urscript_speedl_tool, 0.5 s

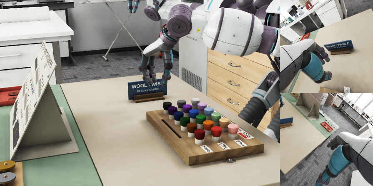R 19 210 2045, 0 100 0, -83 0 -55, 119, tips 21 -14 152, 30 130 154, 6 130 155. L 50 399 1417, -1 100 0, 74 1 -68, 36, tips 21 -30 153, 34 -86 155, 9 -86 154. Base. Camera 1366, -1 30 95, 100 4 0

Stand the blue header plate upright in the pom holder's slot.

speedl(in_tool([0.000, 0.000, 0.000, 0.00, 0.00, 0.00]), a=5) # right
rq_move(0) # right
set_thumb([0.000, 0.000, 0.000]) # right
set_index([0.000, 0.000, 0.000]) # right
set_middle([0.000, 0.000, 0.000]) # right
speedl(in_tool([0.081, -0.132, 0.002, -0.01, 0.01, 0.68]), a=5) # left
rq_move(203) # left
set_thumb([0.001, -0.003, 0.000]) # left
set_index([0.000, 0.005, 0.000]) # left
set_middle([0.000, 0.005, 0.000]) # left
set_base([0.000, 0.000, 0.000])
